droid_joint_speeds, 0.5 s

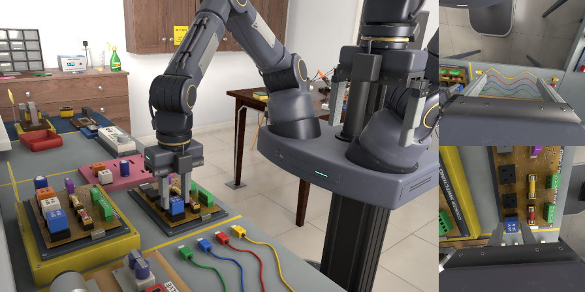R joints -20 59 -2 75 -21 55 -56, 550 -28 61, 0 0 -100, -100 2 0, 37. L joints -22 2 -17 109 -21 72 11, 361 256 265, 0 0 -100, 0 100 0, 110. Torso joints 516. Base. Camera 855 522 414, -57 -75 -35, -80 60 3

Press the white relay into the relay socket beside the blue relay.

[0.24, -0.20, 0.01, -0.03, -0.01, 0.15, -0.29, 0.62, 0.00, 0.00, 0.00, 0.00, 0.00, 0.00, 0.00, 0.00, 0.000, 0.000, 0.000, 0.000]
